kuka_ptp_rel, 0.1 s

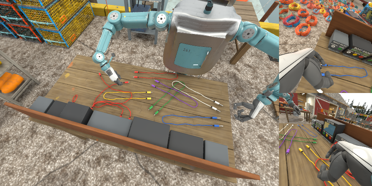R joints 51 88 -66 85 141 -60 -51, 383 -439 945, -25 39 -89, 83 55 2, 14, tips 17 26 106, 17 68 108, 6 44 74. L joints 27 75 -29 115 85 -52 83, 453 280 980, -1 -83 -56, -74 -37 56, 14, tips 17 -26 106, 17 -68 108, 7 -43 74. Torso joints 326. Base. Camera 861 -153 1672, -49 -16 -86, -27 96 -3

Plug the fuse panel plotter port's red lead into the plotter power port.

R: PTP_REL {A1 -12.15, A2 -1.42, A3 13.62, A4 -0.40, A5 -1.47, A6 -1.28, A7 0.41}
R: GRIP(14.6)
L: PTP_REL {A1 0.06, A2 -0.20, A3 0.09, A4 -0.11, A5 -0.07, A6 -0.22, A7 -0.02}
L: GRIP(14.5)
